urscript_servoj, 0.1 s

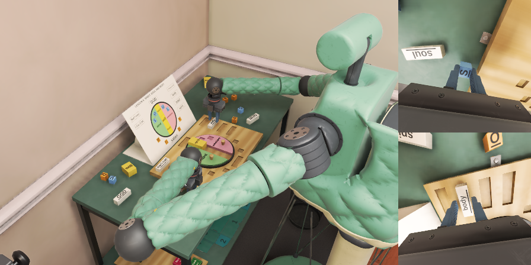R joints 45 42 -56 101 59 -96 129, 755 -242 60, 0 0 -100, -99 -15 0, 32. L joints 61 61 -92 130 -120 79 85, 514 242 48, 0 0 -100, 21 -98 0, 24. Torso joints 774. Base. Camera -178 1064 1236, 49 -61 -62, -79 -62 0
servoj([0.7884, 0.7416, -0.9761, 1.7622, 1.0232, -1.6671, 2.2428]) # right
rq_move(180) # right
servoj([1.0589, 1.0569, -1.6057, 2.2689, -2.0872, 1.3723, 1.4787]) # left
rq_move(198) # left
set_torso([0.774])
set_base([0.000, 0.000, 0.0000])

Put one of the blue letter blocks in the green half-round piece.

servoj([0.8160, 0.7711, -0.9692, 1.7516, 1.0585, -1.6724, 2.2122]) # right
rq_move(161) # right
servoj([1.1069, 1.0415, -1.5864, 2.2871, -2.0300, 1.4146, 1.3975]) # left
rq_move(255) # left
